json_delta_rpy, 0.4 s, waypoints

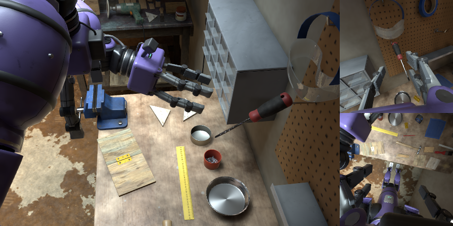R 413 5 623, 0 0 -100, 0 -100 0, 128. L 663 126 535, 92 -28 -28, -28 -96 5, 65. Camera 526 -418 1042, 8 68 -73, 99 -11 0

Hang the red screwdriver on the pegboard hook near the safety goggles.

{"done": true}
